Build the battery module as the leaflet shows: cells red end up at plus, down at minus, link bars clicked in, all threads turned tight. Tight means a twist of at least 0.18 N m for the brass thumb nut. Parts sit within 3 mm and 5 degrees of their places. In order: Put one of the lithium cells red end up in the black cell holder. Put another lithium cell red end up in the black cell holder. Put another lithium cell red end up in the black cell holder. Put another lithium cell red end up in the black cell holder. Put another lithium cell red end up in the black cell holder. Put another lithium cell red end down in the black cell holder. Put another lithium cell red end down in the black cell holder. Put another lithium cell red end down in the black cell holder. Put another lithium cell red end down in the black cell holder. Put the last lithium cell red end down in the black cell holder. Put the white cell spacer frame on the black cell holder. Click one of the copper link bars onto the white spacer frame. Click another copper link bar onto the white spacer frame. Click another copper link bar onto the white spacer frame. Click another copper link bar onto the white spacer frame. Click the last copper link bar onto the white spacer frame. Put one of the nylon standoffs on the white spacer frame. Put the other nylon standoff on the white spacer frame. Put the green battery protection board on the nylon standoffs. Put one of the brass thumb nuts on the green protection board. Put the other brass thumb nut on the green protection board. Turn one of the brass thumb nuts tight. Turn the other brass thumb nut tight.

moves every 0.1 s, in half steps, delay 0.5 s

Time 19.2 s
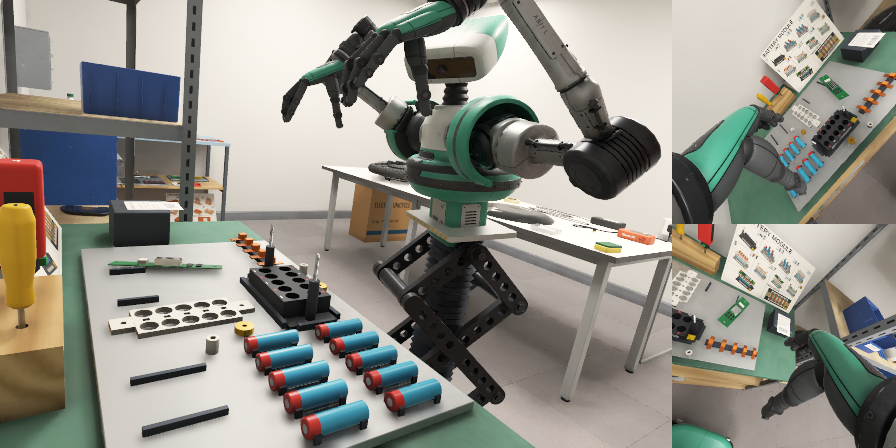C514 R491503494500600500403500477096t515488623i521606624m504606625r487607622l472604602e500467584 L520494407501600501597499523096t515512623i521394624m504394625r487393622l472396602e604502410

hold
B501503503
B502512510
B504524520
B506535529
B507543536
B508550542
B509554546
R502498501 L502498501 B509556547
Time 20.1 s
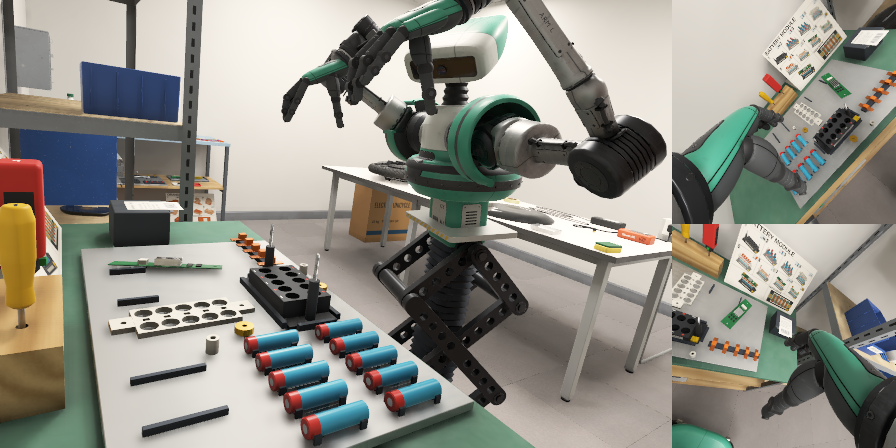C514 R492502488500600499404500474096t515488623i521606624m504606625r487607622l472604602e499467576 L524493401501600500597499526096t515512623i521394624m504394625r487393622l472396602e608502405

B508554546
B507550542
B507544537
B506535530
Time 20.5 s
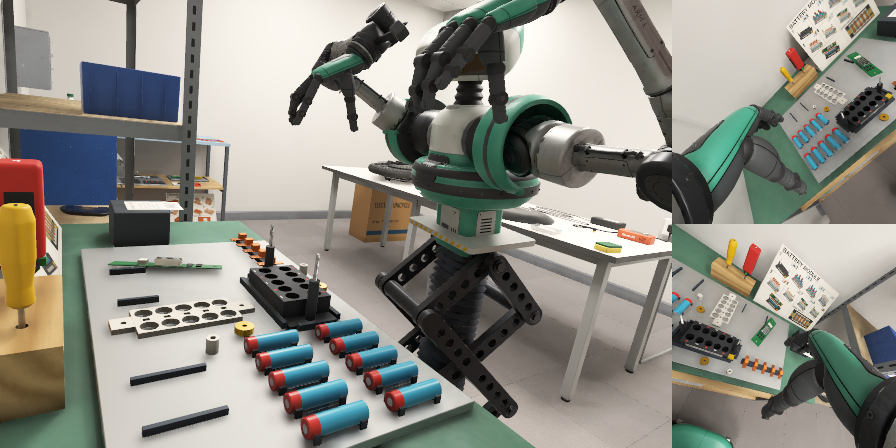C514 R501503454500600500408500462096t515488623i521606624m504606625r487607622l472604602e497467543 L543494371501600501593499537096t515512623i521394624m504394625r487393622l472396602e627502388

B504524521
B502513511
hold
hold
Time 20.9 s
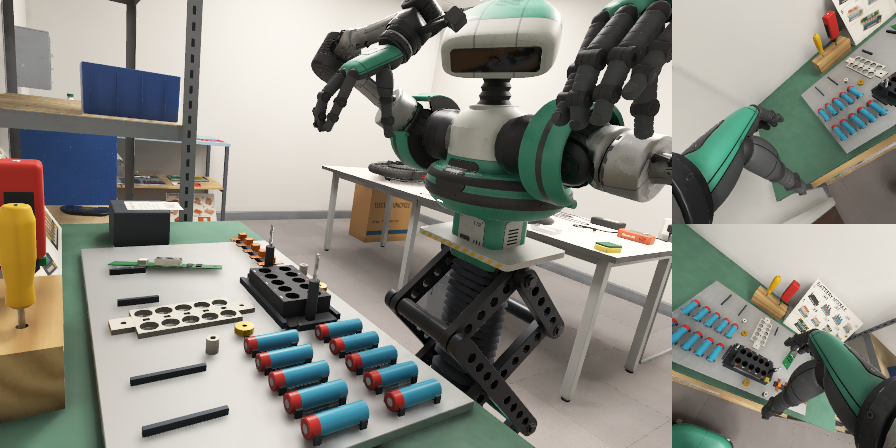C514 R516503420500600501413500450096t515488623i521606624m504606625r487607622l472604602e499467509 L568494344500600501587499549096t515512623i521394624m504394625r487393622l472396602e648502372

hold
hold
hold
hold
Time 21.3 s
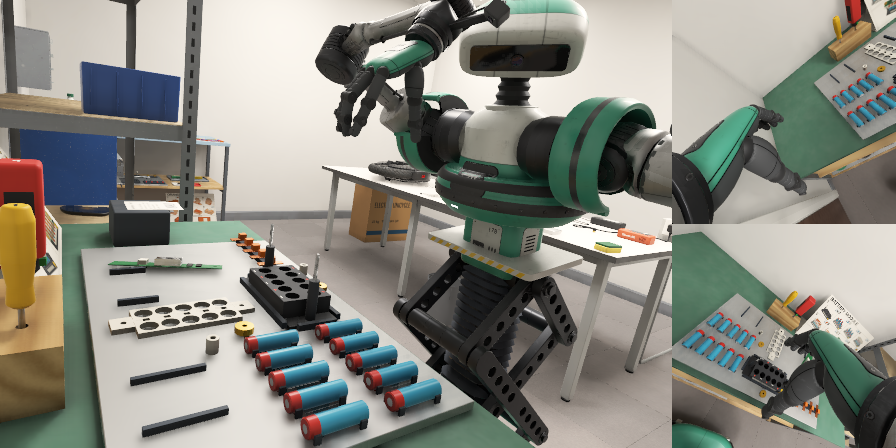C514 R521503410500600501415500447096t515488623i521606624m504606625r487607622l472604602e501467499 L577494336500600501585499553096t515512623i521394624m504394625r487393622l472396602e656502367

R498508500e497510497 L500508500e495512497
R496524501e492528494 L496522501e490530494
R496540501e487546491 L496538499e488548493
R498550499501500498500e485554489 L497550497501500498500e485560491
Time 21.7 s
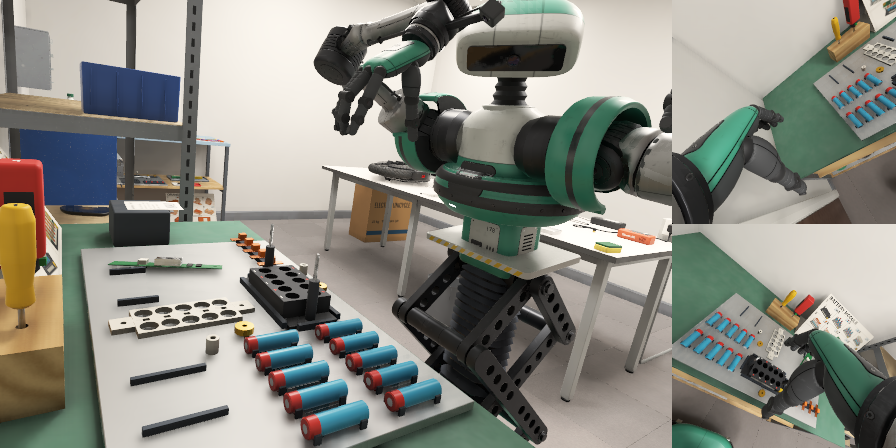C514 R521503411500600500415500447096t515488623i521606624m504606625r487607622l472604602e501467499 L576494337501600501585499552096t515512623i521394624m504394625r487393622l472396602e655502367

R499556496e483556490 L499558496e484570492
R500546498e487548491 L500546500e485562491
R500540502e487546491 L500540502e485556491
R500538502e487548489 L500538502e483556490
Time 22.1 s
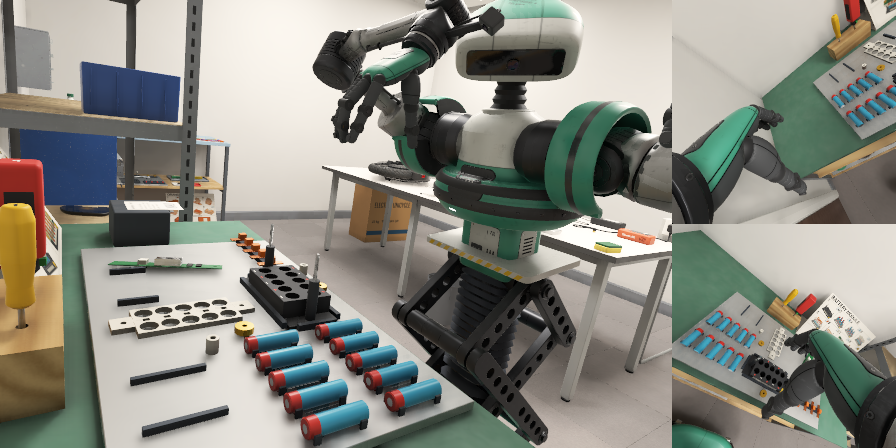C514 R520508411500600500415500447096t515488623i521606624m504606625r487607622l472604602e499473498 L576499337501600501585499552096t515512623i521394624m504394625r487393622l472396602e654508367

R500540500e487548489 L500540500e481558490
R502538500e487546489 L500538500e483554490
R502538501e487548489 L502540501e481556490
R502536501e487546489 L502536501e481556488
